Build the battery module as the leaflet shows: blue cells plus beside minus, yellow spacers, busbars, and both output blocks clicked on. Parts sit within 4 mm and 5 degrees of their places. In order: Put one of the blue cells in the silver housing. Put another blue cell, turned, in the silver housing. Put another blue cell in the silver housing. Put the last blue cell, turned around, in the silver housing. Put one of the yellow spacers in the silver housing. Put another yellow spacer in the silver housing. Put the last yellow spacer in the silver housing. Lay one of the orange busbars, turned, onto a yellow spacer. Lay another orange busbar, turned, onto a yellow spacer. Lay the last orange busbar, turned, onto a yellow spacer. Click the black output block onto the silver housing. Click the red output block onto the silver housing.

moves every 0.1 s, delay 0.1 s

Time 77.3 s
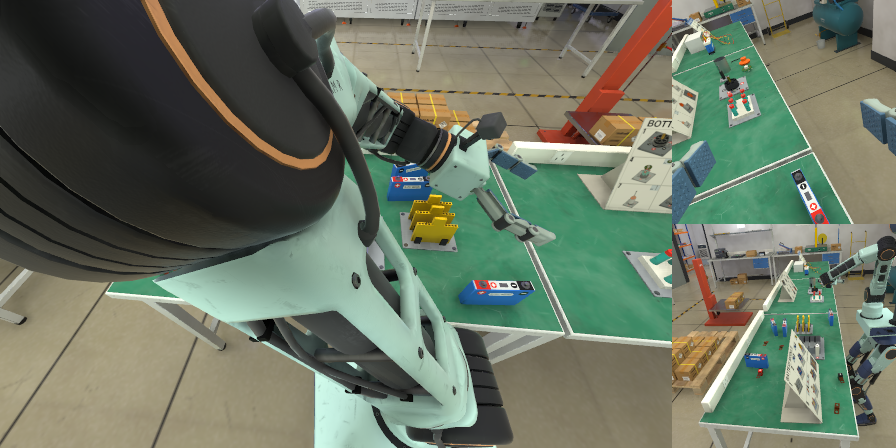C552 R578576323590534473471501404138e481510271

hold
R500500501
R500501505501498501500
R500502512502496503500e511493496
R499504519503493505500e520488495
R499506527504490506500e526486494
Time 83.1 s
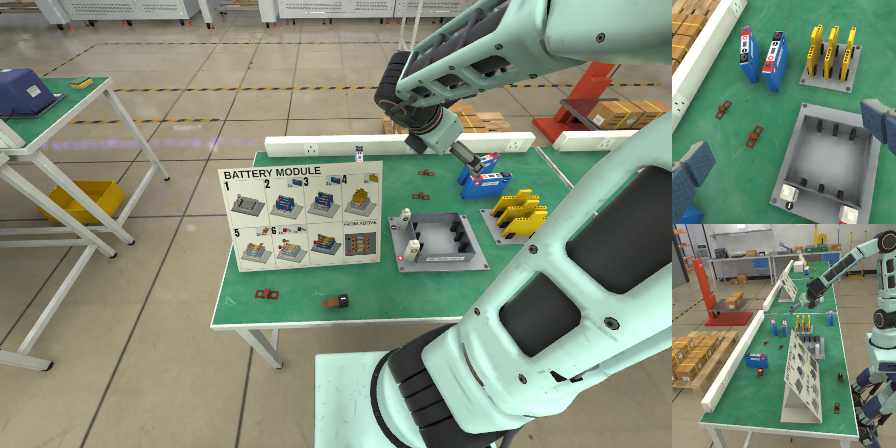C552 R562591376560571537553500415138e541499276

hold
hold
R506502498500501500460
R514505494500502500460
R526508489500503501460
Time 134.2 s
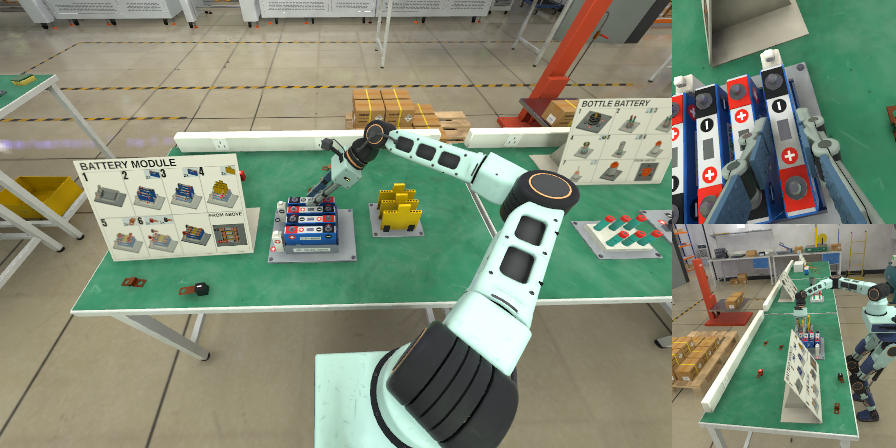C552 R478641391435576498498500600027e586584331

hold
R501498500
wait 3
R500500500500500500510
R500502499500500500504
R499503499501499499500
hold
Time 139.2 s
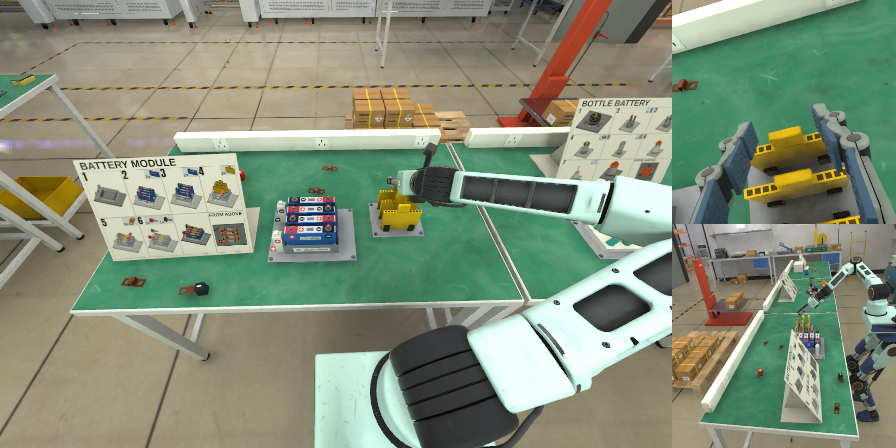C552 R545635401498564577600500503060e608560293

R499511503
R499506502
hold
hold
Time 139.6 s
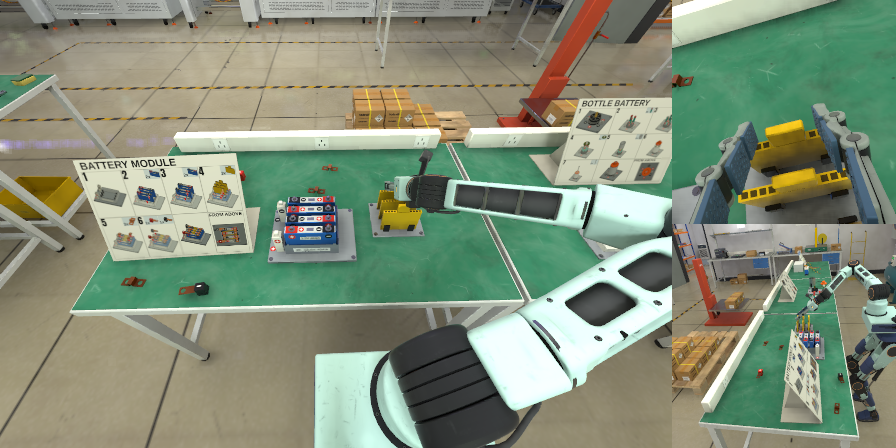C552 R545639402498564577600500503060e608563295

R500500499500500500466
hold
hold
hold
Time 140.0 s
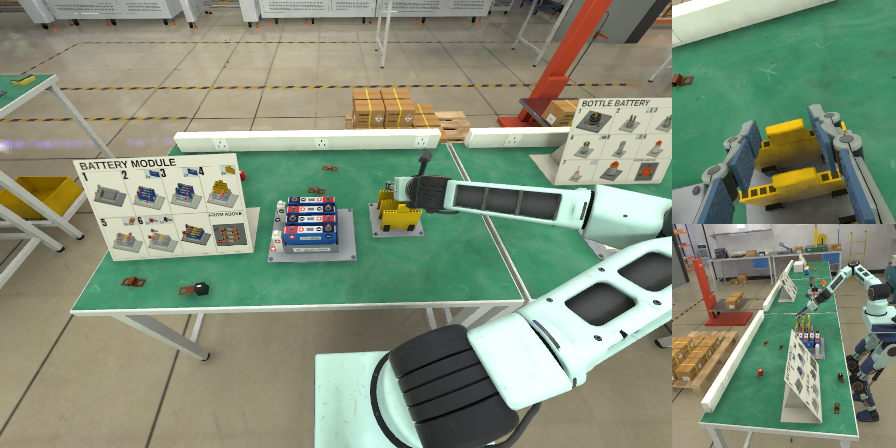C552 R545639402498564577600500503040e608563294

hold
hold
hold
hold
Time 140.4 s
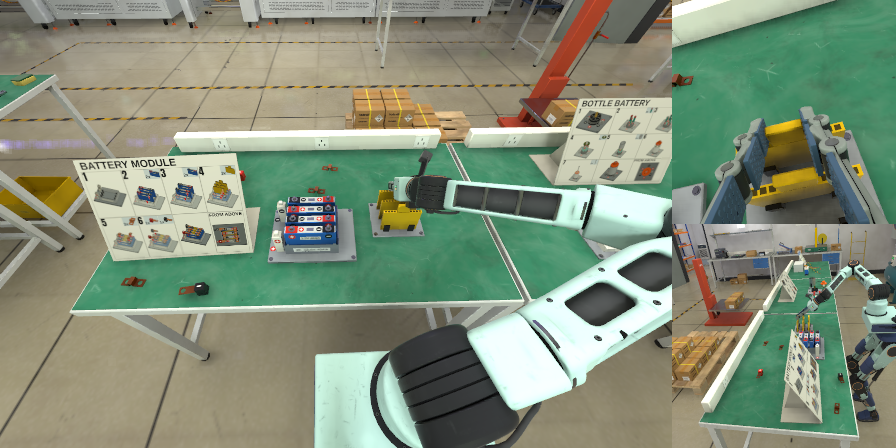C552 R545639402498564577600500503035e608563294

R500496500
R500489500e499495498
R500479500e497485495
R500470500e494475492
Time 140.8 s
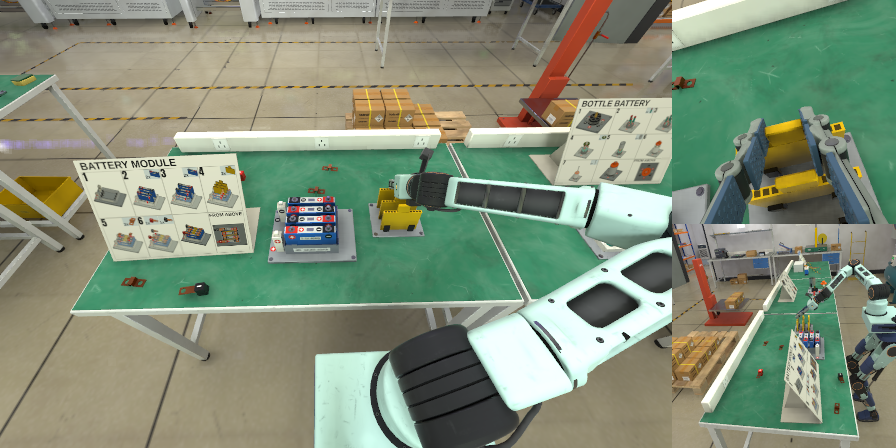C552 R545635402498564577600500503035e608560293

R499462500
R498459500
R490462498
R481469496
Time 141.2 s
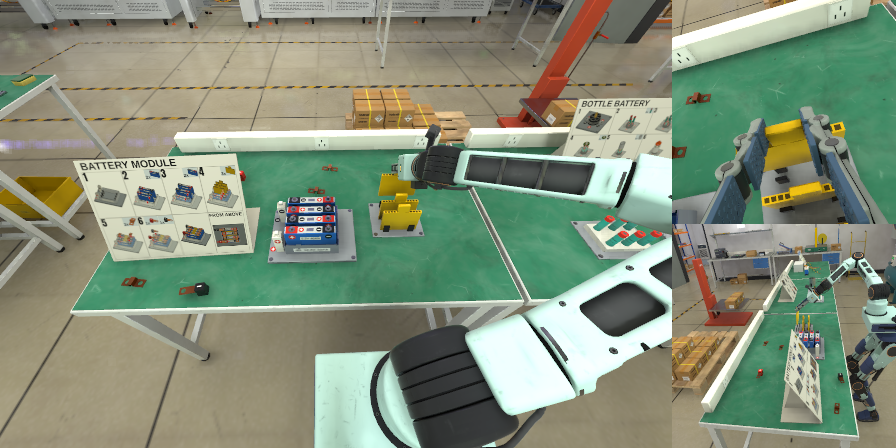C552 R543618401498564576600500503035e603545289

R470477493
R461483490501500500500e486488515
R453488488e483491524
R451491488e478489528
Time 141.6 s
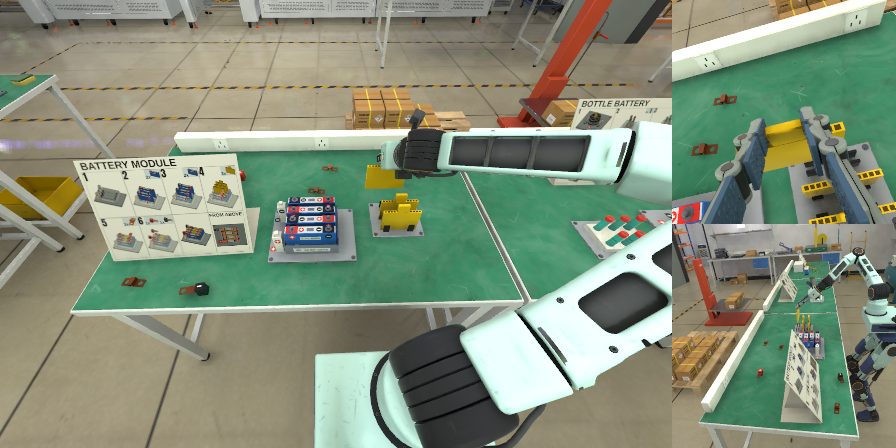C552 R527610397498564577600499503035e596539295

R450491487500500500500e473487528
R450491487e470486528
R451491487501500500500e467486527
R450491487e464487527
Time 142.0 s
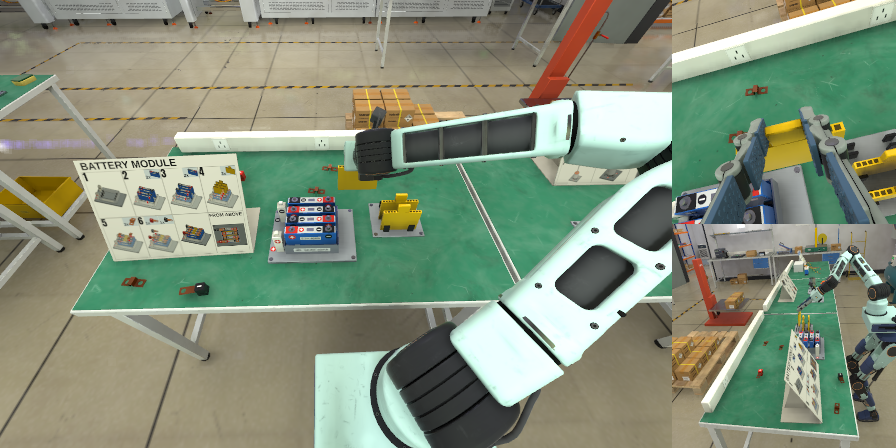C552 R506607392499563577600499502035e583532307

R450491487e461488526
R451492487e459489524
R456496488e462492520
R462500490e465496518
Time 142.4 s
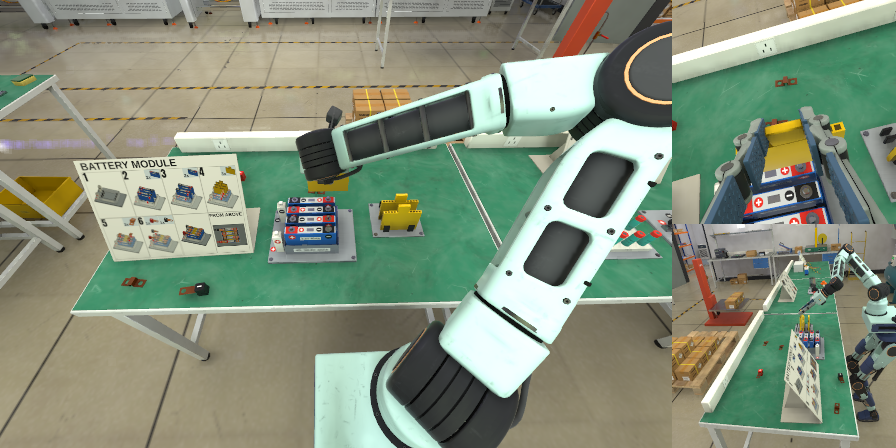C552 R485604386499563577600499502035e566528318

R472506493e473500515
R482511495e481504513
R492512498
R498509499
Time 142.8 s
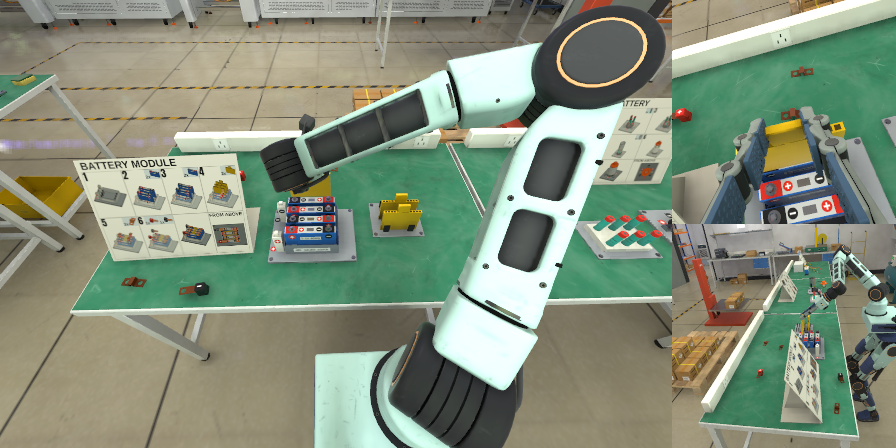C552 R476607384499563577600499502035e557528323

R500505500
hold
R500501500
hold
hold
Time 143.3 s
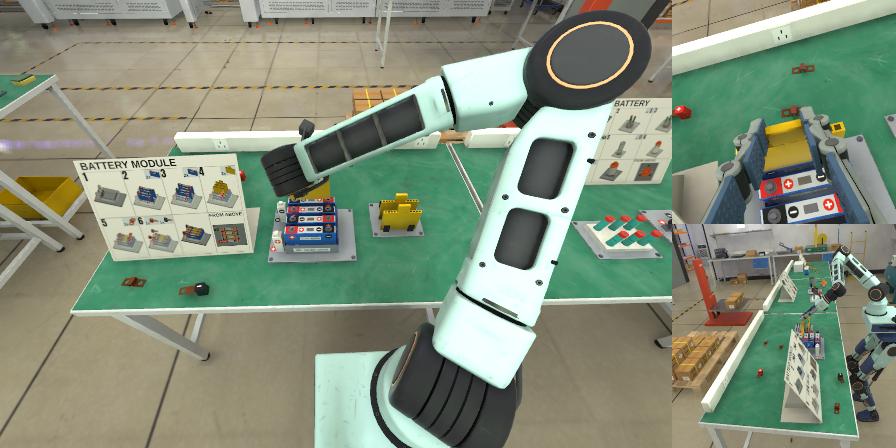C552 R476609384499563577600499503035e557529324

R500502500
R500506500
R500510499499499500500
R500513499
